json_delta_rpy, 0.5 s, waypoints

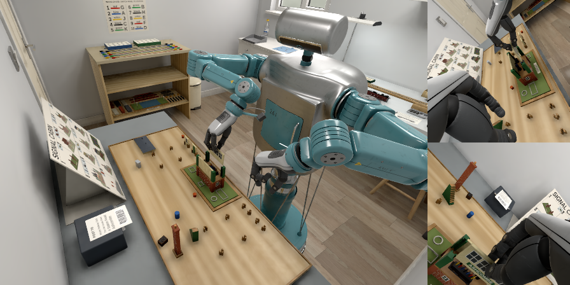R 463 7 176, 6 -8 -100, 100 3 5, 0, tips 15 38 124, 22 53 126, 4 54 126. L 481 264 232, 0 0 -100, -35 94 0, 12, tips 15 -27 125, 15 -66 126, 7 -43 74. Base. Camera 844 542 680, -46 -66 -59, -84 54 4

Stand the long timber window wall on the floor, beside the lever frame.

{"right": {"position": {"x": 0.6, "y": 1.2, "z": -7.2}, "rotation": {"roll": -0.3, "pitch": -0.2, "yaw": 0.1}, "thumb": {"thumb_x": 0.3, "thumb_y": 7.2, "thumb_z": -2.2}, "index": {"index_x": -1.2, "index_y": -5.0, "index_z": -2.0}, "middle": {"middle_x": 0.2, "middle_y": -2.9, "middle_z": -1.3}}, "left": {"position": {"x": -0.2, "y": -0.3, "z": -0.1}, "rotation": {"roll": 0.0, "pitch": -0.1, "yaw": 0.1}, "thumb": {"thumb_x": 0.2, "thumb_y": 0.0, "thumb_z": 0.0}, "index": {"index_x": -0.1, "index_y": -0.3, "index_z": 0.0}, "middle": {"middle_x": -0.1, "middle_y": -0.1, "middle_z": -0.5}}}
